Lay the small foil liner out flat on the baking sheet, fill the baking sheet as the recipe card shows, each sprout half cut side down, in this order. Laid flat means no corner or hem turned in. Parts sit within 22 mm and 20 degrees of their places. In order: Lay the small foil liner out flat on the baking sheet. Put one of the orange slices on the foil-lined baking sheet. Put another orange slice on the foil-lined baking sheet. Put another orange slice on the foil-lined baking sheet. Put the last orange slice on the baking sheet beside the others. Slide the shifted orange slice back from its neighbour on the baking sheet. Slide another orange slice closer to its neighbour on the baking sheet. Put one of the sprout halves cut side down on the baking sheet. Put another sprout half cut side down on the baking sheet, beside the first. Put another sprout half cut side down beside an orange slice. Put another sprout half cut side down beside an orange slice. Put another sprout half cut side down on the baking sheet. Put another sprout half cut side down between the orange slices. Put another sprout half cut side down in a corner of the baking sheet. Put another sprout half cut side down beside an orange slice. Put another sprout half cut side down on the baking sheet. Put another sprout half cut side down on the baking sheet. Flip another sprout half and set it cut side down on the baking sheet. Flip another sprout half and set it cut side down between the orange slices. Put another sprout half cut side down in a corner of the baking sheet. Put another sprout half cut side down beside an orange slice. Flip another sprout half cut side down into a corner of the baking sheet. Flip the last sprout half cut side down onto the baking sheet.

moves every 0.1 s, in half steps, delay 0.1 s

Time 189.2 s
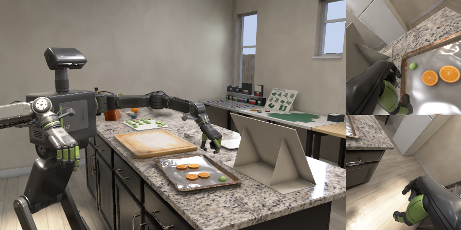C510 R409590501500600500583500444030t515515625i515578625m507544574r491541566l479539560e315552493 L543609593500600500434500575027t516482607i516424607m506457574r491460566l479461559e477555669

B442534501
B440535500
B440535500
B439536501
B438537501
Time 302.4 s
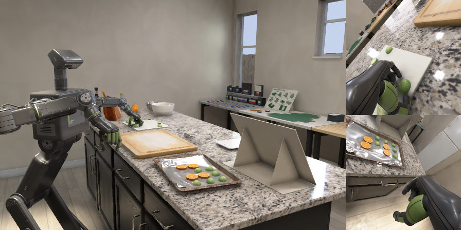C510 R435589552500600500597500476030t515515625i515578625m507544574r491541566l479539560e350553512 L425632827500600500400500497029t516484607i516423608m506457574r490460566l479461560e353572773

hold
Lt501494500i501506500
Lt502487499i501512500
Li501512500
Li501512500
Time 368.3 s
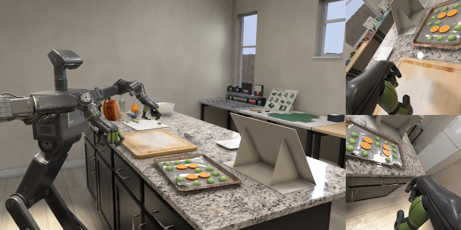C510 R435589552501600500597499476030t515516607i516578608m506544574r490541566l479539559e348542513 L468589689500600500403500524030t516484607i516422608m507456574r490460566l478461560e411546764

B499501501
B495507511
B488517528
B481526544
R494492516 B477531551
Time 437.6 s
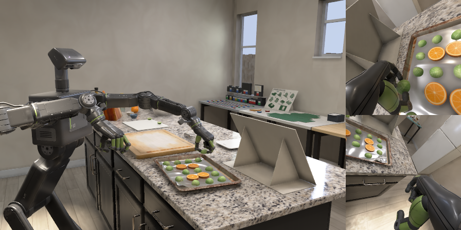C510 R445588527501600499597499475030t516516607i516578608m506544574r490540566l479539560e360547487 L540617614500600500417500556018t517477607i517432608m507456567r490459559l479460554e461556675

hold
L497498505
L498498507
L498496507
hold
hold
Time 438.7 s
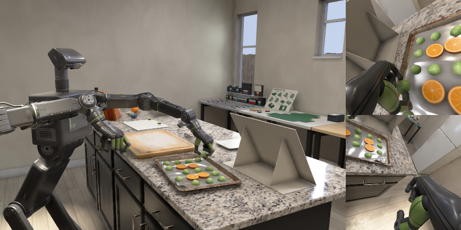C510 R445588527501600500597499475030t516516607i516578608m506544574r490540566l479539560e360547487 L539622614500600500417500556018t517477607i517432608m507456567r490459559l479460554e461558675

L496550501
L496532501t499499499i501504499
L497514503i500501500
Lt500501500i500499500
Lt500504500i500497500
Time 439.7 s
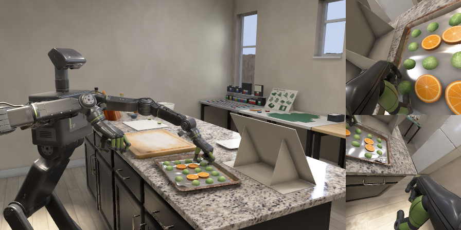C510 R445588527501600500597499475030t516516607i516578608m506544574r490540566l479539560e360547487 L539632614499600500417500556027t516483607i516425608m507456570r491459563l479461556e460565673

L497480503m500500503
L497462503
L497440503l500500501e504466505
L497426503l500500501e500458506
L497424503e498462507
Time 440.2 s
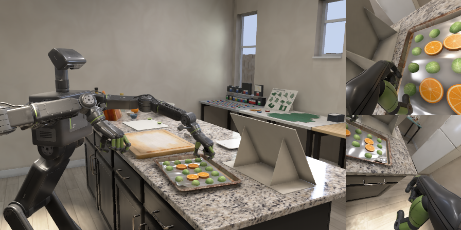C510 R445588527501600500597499475030t516516607i516578608m506544574r490540566l479539560e360548487 L539623614499600500417500556027t516482606i516424607m507456574r491460565l479461559e461560675

L497434503e500468500
L499452502r499500501
L498468501
L497484503
L497492503
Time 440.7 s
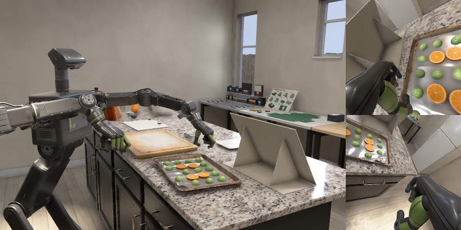C510 R445588527501600500597499475030t516516607i516578608m506544574r490540566l479539560e360548487 L539610614499600500417500556027t516482606i516424607m507456574r490460566l479461559e460552676

hold
hold
B499502500
B495506500
B488513501
B482521501
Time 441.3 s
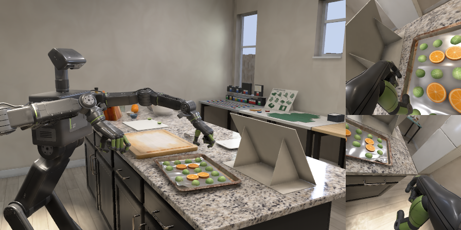C510 R445589528500600500597500475030t516516607i516578608m506544574r490540566l479539560e359548488 L538610615499600500417499556027t516482606i516424607m507456574r490460566l479461559e460552678

B476528501
B471534502
B466540502
B464543502
B460547502
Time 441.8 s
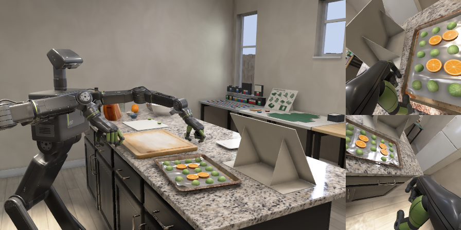C510 R434588551501600499597499476030t516516607i516578608m506544574r490540566l479539560e351547507 L528609638499600500417500556027t516482606i516424607m507456574r490460566l479461559e450551698

B458550502
B456552502
B455553503
B455553503
B457551503
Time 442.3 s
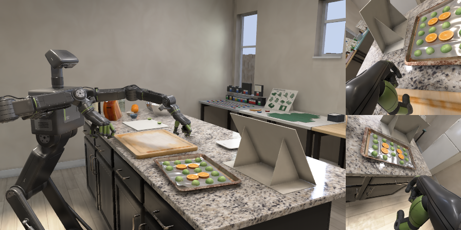C510 R419588584501600500597499476030t516516607i516578608m506544574r490540566l479539560e336548539 L511609673499600500416500555027t516482606i516424607m507456574r490460566l479461559e434552730

B459548502
B461545502
B464542502
B468537502
B474531501
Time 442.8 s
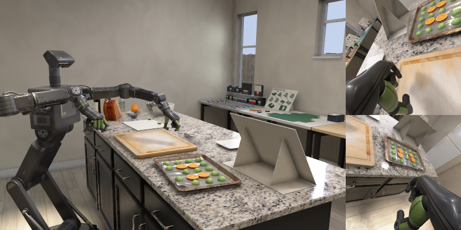C510 R405588614501600499597499477030t516516607i516578608m506544574r490540566l479539560e322548569 L496609703499600499416500554027t516482606i516424607m507456574r490460566l479461559e418552761

B479525501
B485518501
B491511501
B497504500
hold
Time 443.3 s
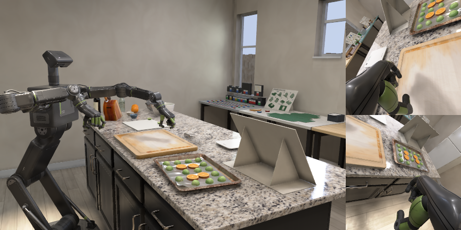C510 R399588627501600499597499478030t516516607i516578608m506544574r490540566l479539560e315548583 L490609716499600499416500554027t516482606i516424607m507456574r490460566l479461559e410552775

hold
hold
hold
hold
hold
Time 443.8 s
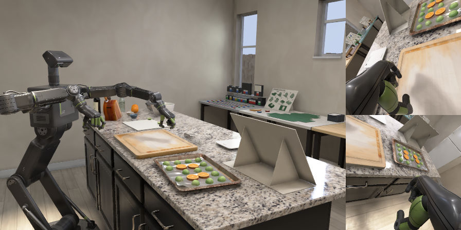C510 R399588626501600500597499478030t516516607i516578608m506544574r490540566l479539560e315548583 L490609715499600500416500554027t516482606i516424607m507456574r490460566l479461559e410552776

hold
hold
hold
L494498524500498500500t500502500i500498500
L490500553500496500500
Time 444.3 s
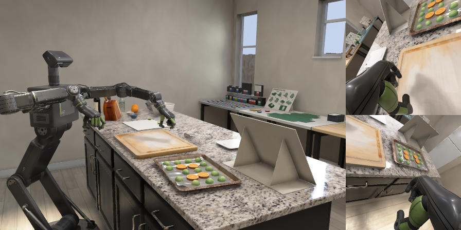C510 R399588626501600500597499478030t516516607i516578608m506544574r490540566l479539560e315548583 L490609715499600500416500554027t516482606i516424607m507456574r490460566l479461559e410552776

L487502585500492500500
L485506606500488500500t500501500
L484506621500486500500e472492591
L483506623500486500500e468492586
L481506624500484500500e463496583
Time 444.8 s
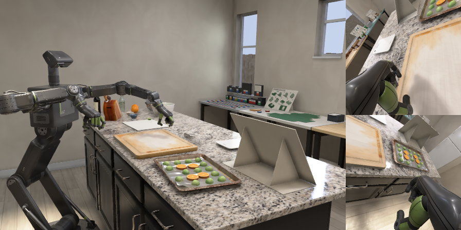C510 R399588626501600500597499478030t516516607i516578608m506544574r490540566l479539560e315548583 L487611741500600500411500545029t516484607i516422607m507456574r490460566l479461559e405550796

L481508624500482500500e460500578
L481508624500482500500e456504573
L483506623500482500500e458508564
L482506626500480500500e455508561
L481508624501480502500e457506552
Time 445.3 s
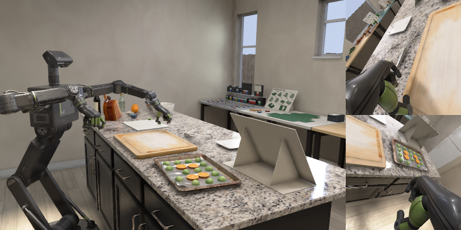C510 R399588626501600500597499478030t516516607i516578608m506544574r490540566l479539560e315548583 L482613775500600499405500530029t516484607i516422607m507456574r490460566l479461559e394550817

L483508621501480502500
L483508623500480500500
L483506621500482500500
L481506622500482500500
L481506622502484499500
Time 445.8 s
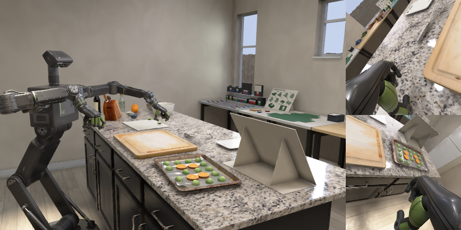C510 R399588626501600499597499478030t516516607i516578608m506544574r490540566l479539560e315548583 L477616809500600499401500512029t516484607i516422607m507456574r490460566l479461559e381553830

L483508621502484499500e474508520
L482508619500486500500e481506514
L483506617500486500500e486510510
L484506604500490500500e493512504
L485506587500494500500e502510499
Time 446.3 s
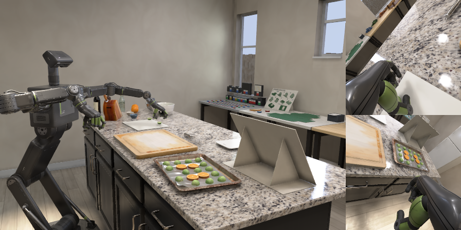C510 R399588626501600499597499478030t516516607i516578608m506544574r490540566l479539560e315548583 L472619841500600499400500498029t516484607i516422607m507456574r490460566l479461559e374556835

L492508559e505508496
L495510535e507506496
L496508516
hold
hold
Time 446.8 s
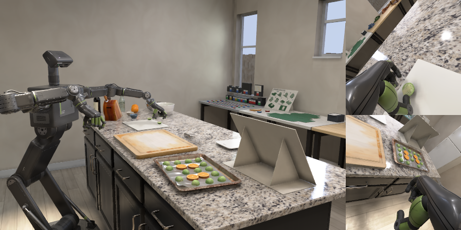C510 R399588626501600499597499478030t516516607i516578608m506544574r490540566l479539560e315548583 L471622853500600499400500496029t516484607i516422607m507456574r490460566l479461559e375558835

hold
hold
hold
L497496497
L498496494
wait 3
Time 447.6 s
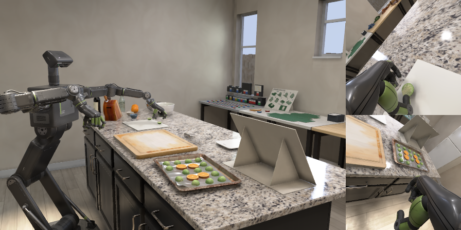C510 R399588626501600499597499478030t516516607i516578608m506544574r490540566l479539560e315548583 L471621853500600500400500496029t516484607i516422607m507456574r490460566l479461559e375558835

L495516504
L493534506501500498500
L495540505
L496532501
L498516499
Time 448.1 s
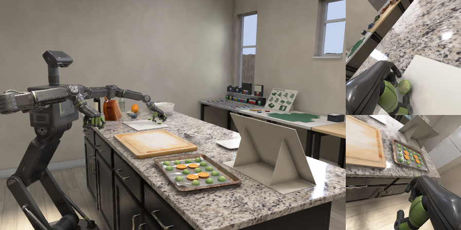C510 R399588626501600499597499478030t516516607i516578608m506544574r490540566l479539560e315548583 L470629854500600500400500497029t516484607i516422607m507456574r490460566l479461559e376560834

hold
hold
Lt500495499i500506500
Lt501488499i501512500
Lt501488500
Lt501491500i501512500
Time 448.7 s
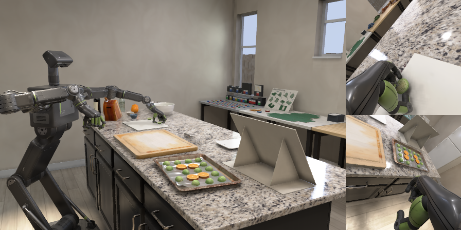C510 R399588626501600499597499478030t516516607i516578608m506544574r490540566l479539560e315548583 L470630854501600500400501496019t516477606i517430608m507456574r490460566l479461559e376561834

Lt500503500i500500499
Li501502498m500500498r500499498l500499498
Lt500502499m500500497r500500497l500500497
Lt500497498i500504499
Lt500496499i500503500m500500497r500500497l501500498
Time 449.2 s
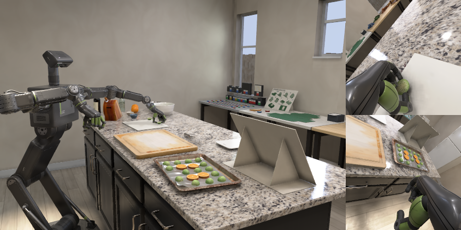C510 R399588626501600499597499478030t516516607i516578608m506544574r490540566l479539560e315548583 L470630854500600500400501496019t517478606i518433607m507456571r490460564l479461557e376561834

Lm500500497r500500497l501499498
Lm500500497
R499498502 L498492499m500500497r500499498l500499498
R509500518510504506500 L498474499r500499498
R524500541520508513500 L496450495
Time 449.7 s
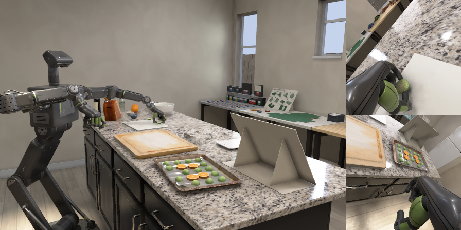C510 R400588628499600502597502476030t516516607i516578608m506544574r490540566l479539560e317547584 L470628854501600500400501497017t517476606i517432608m507456567r490459560l479460554e376561834

R541502565533512522500 L494424479496498501500
R551506583544516531500 L492410457492498502500
R554506589554520537500 L485418425487500506500
R551506583556522536500e585498534 L480440400483500507500
R547508578556522536500e574510533 L477454384481498505500e484484511
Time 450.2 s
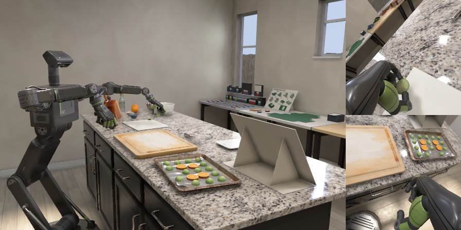C510 R412589652475586544587541471030t516516607i516578608m506544574r490540566l479539560e341543591 L468609839498600491400498496017t517476606i517432608m507456567r490459560l478460554e369555838

R543508571556520536500e567526531 L477464382481498505500
R541508571556520536500e561536531 L477468382477498507500
R541510571556522536500e557544532 L477470382475498507500
R539512570556522536500e551550531 L477468384476498509500
R537512571557522538500 L479466381476498509500
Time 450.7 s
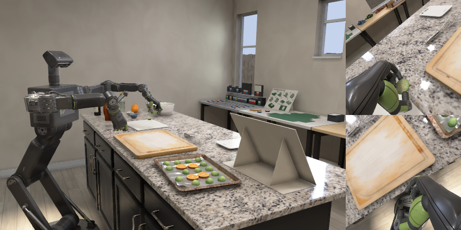C510 R423590671464546581563576485030t516516607i516578608m506544574r490540566l479539560e354550598 L463601809494596473401492494017t517476606i517432608m507456567r490459560l478460554e367553839

R535512571556520536500 L479468381475498507500
R535510573556520536500 L477468382475498507500
R536512575556522536500 L477468384475498507500e523484485
R536512581557522538500 L477470382475498507500
R536510583554522537500 L479470381475498507500
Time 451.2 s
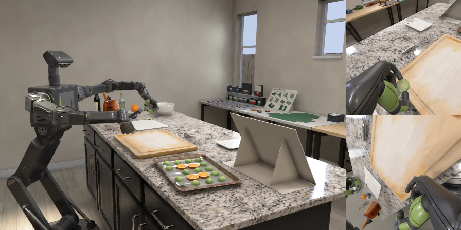C510 R434592692476486596533592522030t516516607i516578608m506544574r490540566l479539560e365568608 L458593777489587452401484494017t517476606i517432608m507456567r490459560l478460554e371551837

R538510589555522539500 L479470381477498507500
R540506597557522538500 L477470384479498506500
R542502603554520537500 L478470386481498505500e537480469
R536486598546518531500 L479472398484498502500e536478467
R528472585536514523500 L482476414488500501500e532482468
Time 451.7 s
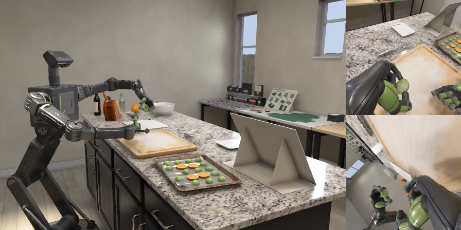C510 R447592718506437578509578562030t516516607i516578608m506544574r490540566l479539560e372590628 L453585745485575435403478496017t517476606i517432608m507456567r490459560l478460554e380547830

R516466562518508512500 L486482435492500502500
R507470538505504503500 L490488457494500502500
R500478515 L493492477
R497492503
L498496499
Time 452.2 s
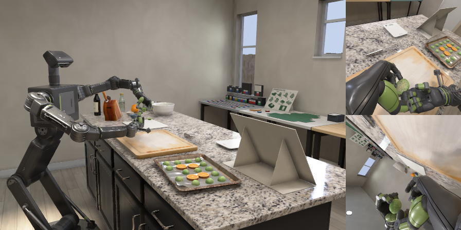C510 R451586730516429569507571571030t516516607i516578608m506544574r490540566l479539560e374594639 L451582732484571431403476498017t517476606i517432608m507456567r490459560l478460554e386544825

hold
R496496499
hold
R499486504
R504468513
R504458522
R505462524 L498498499
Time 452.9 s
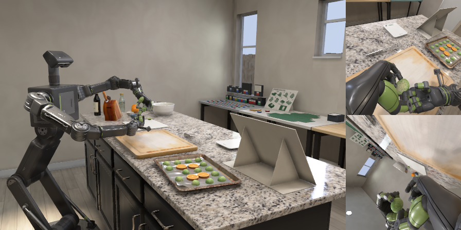C510 R451582731515429569507571570030t516516607i516578608m506544574r490540566l479539560e376592640 L451582732484571431403476498017t517476606i517432608m507456567r490459560l478460554e385544825

R502472520
hold
hold
Rt501505500i501494500
R498496499t502512499i501488500
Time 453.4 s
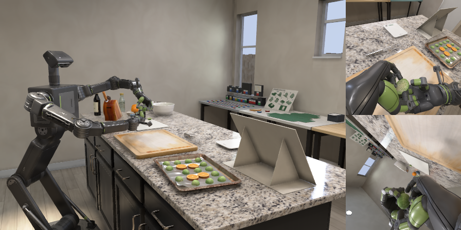C510 R452577735515430569507571570030t516516607i516578608m506544574r490540566l479539560e377590642 L451582732484571431403476497017t517476606i517432608m507456567r490459560l478460554e386544825

Ri501488500
Rt501509500i501488500
Rt499498500i500499499
Ri501497497m500500498r500500498l500500498
Rt500498499m500500497r500500497
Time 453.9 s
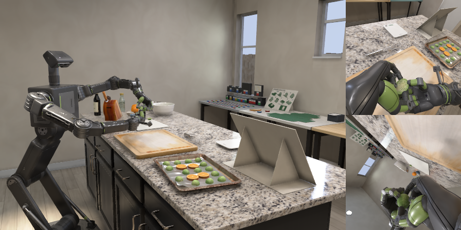C510 R452577735516430569507571570018t517523607i517569609m506544574r490540566l479539560e378590642 L451582732484571431403476498017t517476606i517432608m507456567r490459560l478460554e386544825

Rt501503499i501495499m500500497l501500497
Rm500500497r500500497
Rm500500497r500500497l501500497
Rm500500497
Rm500500497r500501498
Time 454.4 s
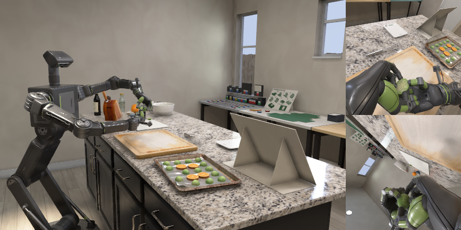C510 R452577735516429569507571570019t517523606i517569608m506544569r490540562l479539556e378590643 L451582732484571431403476498017t517476606i517432608m507456567r490459560l478460554e386544825

Rr500501498l500501499
R497496497
R496494495
hold
hold
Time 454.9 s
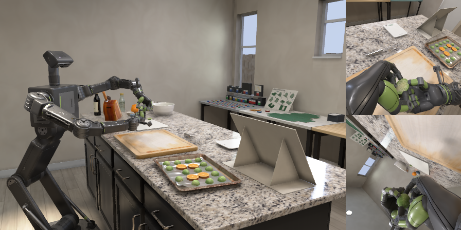C510 R452577735516429569507571570018t517523606i517569609m506544567r490541559l479540554e377590642 L451582732484571431403476498017t518476606i517432608m507456567r490459560l478460554e386544825

hold
Lt499500500i500502500
Lt499500500i500501500
Lt500502500i500498500
Lt500504501i500496500
Lt498508501i499491500m500500502r500500502l500500501
Lt498507500m500500504r500500503l500501503
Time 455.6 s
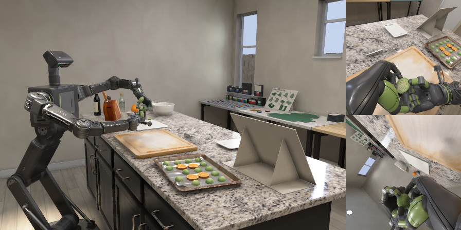C510 R452577735516429569507570571018t517523607i517569609m506544567r490541559l479540554e377590642 L451582732484571431403476497021t517479607i517429608m507456567r490459560l478460554e386544825

Lt499503499m500500506r500500504l501502503
Ll501501503
R493508490e499498496 L498494501m500500503r500500502l501501502
R490522472 L499490504r500500502l500500502
R488534443498498499500 L499484511t500501500
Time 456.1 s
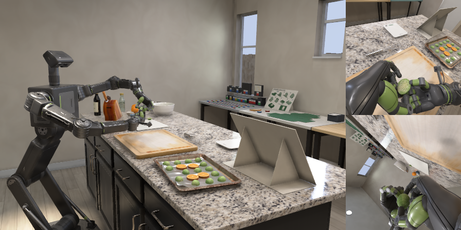C510 R452578733515429569507571570018t517523607i517569609m506544567r490541559l479540554e377589641 L451582733484571431403476498029t516483607i516423608m507456573r490459564l479461558e385544825

R483542411490496494500 L499478517m499500501r500500502l500500501
R483534390477490484500 L496476524l500500501
R486520385461484472500 L491478534
R487506389450480464500t499501499i501495497l500501499 L482486540504502499500
R484502401448480463500 L475496543509504495500
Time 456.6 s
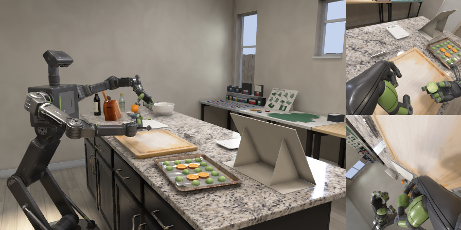C510 R449588708500445584514583554018t517523607i517569609m506544567r490541559l479540554e373586627 L451577740485571431403476497029t516484607i516423608m506457574r490459566l478461560e382544828

R472498437448480463500e502428464 L471504537517506493500
R456496485445478461500e499424469 L471508529523510492500
R450492529445478461500 L471510521526512488500
R458490556446480463500 L474510518526512488500
R478488540446480463500 L475510515526512488500
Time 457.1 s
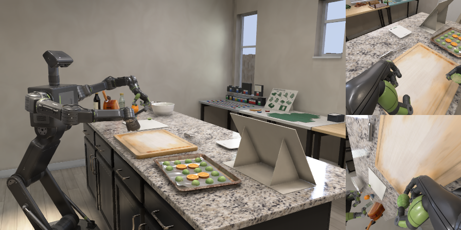C510 R439590702472496596538591515018t517523606i517569608m506544567r490541559l478541553e373567617 L444580749486583447401484502029t516484607i516423608m506457574r490459566l478461560e376545833

R506488490446480463500 L477510515526512490500
R525488449446480463500 L477510513528512490500
R531488433448480463500 L476510511528512488500
R529490434448480463500 L476510511526512488500
R529490434446480463500 L475510513526510488500e494492502
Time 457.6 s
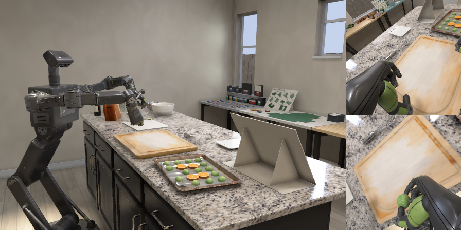C510 R442589695464553577568571483018t517523606i517569608m506544567r490541559l479541553e375548622 L438583754490595470401493510029t516484607i516423608m506457574r490459566l478461560e374545834

R529490435446480463500e499448517 L477510513524510489500
R531490433448480463500e498454513 L477510513521510492500
R532492431448480463500e491460507 L479510512519508493500
R533496426448480463500 L480510510517506493500
R532494424451482466500 L483506507515506494500
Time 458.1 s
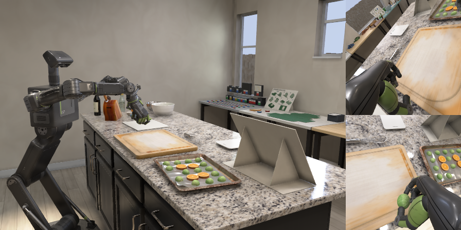C510 R452589675479591535591531472018t517523606i517569608m506544567r490541559l479541553e374535624 L433587759497599490402499518029t516484607i516423608m506457574r490459566l478461560e372544835

R531496425456484469500 L484506509513506494500
R528498436464488475500 L486506508509504495500
R520498453476492482500 L487504506506502498500
R510498470487496489500 L490502503504502499500
R502500485
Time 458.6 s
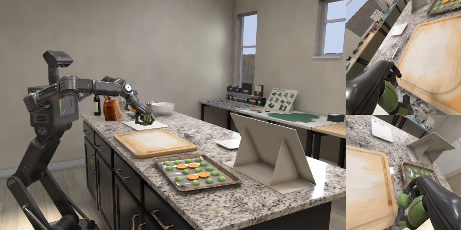C510 R461589657500600501598500478018t517523606i517569608m506544567r490541559l479541553e371531622 L430589761500600500402501522029t516484607i516423608m506457574r490459566l478461560e371545836

L498498499
R498498499500500500500
hold
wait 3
R496500499
hold
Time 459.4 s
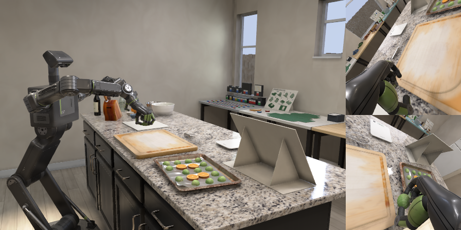C510 R461589656500600500598500478018t517523606i517569608m506544567r490541559l479541553e371531622 L430589761500600500402500522029t516484607i516423608m506457574r490459566l478461560e371545836

hold
hold
R498498499 B501498500
B505494500
B512487500
B518479499
